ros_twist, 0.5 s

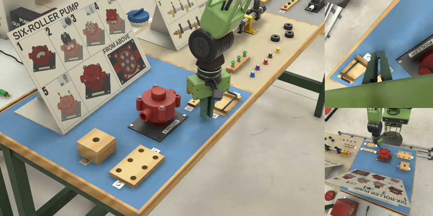R 667 -20 8, -2 1 -100, 49 87 0, 9. Camera 178 902 795, 46 -66 -59, -82 -58 1

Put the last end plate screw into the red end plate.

twist: {linear: {x: 0.024, y: 0.038, z: 0.088}, angular: {x: 0.56, y: 0.72, z: -0.20}}
gripper: {position: 0.005}
